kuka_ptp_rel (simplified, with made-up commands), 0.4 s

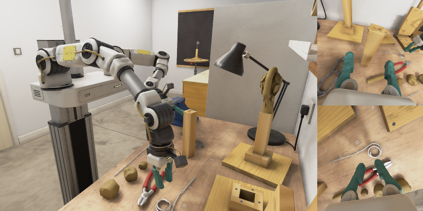R joints 0 75 -18 51 21 50 -5, 626 -259 80, 11 -3 -99, -19 -98 0, 22. L joints 50 94 65 124 -2 -57 -82, 522 30 161, 88 -27 -40, -29 -96 1, 72. Torso joints 808. Camera 846 -669 466, -48 82 -32, 86 50 0

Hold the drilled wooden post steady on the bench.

R: PTP_REL {A1 0.29, A2 1.66, A3 0.00, A4 -1.92, A5 -0.05, A6 -0.02, A7 0.64}
L: PTP_REL {A1 -0.14, A2 1.23, A3 -1.01, A4 -0.88, A5 -3.54, A6 0.13, A7 1.17}
